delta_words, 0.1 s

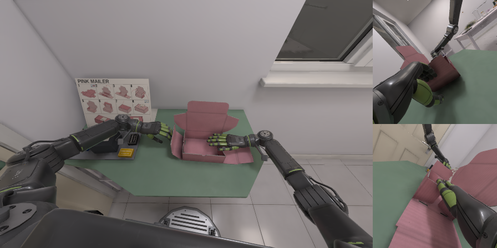R 195 618 343, -50 86 0, -86 -50 10, 27, tips 50 106 74, 27 143 97, 4 153 102, -17 145 97, -42 125 83. L -111 545 369, 58 82 -5, -81 58 8, 53, tips 15 -13 124, 21 -81 125, 4 -81 125, -12 -81 122, -28 -83 110. Base. Head 9 49. Camera 1403, 0 75 66, 100 0 0

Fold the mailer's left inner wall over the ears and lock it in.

R down 8 near 2 tipnear 1 tipright 1 open 1t499500501i500500500m500500500r499500501l500501496 L right 17 up 3 near 1 tipnear 1 tipright 5 open 1t500500500i500500500m500500500r500500500l500500500 B500500500 E499500
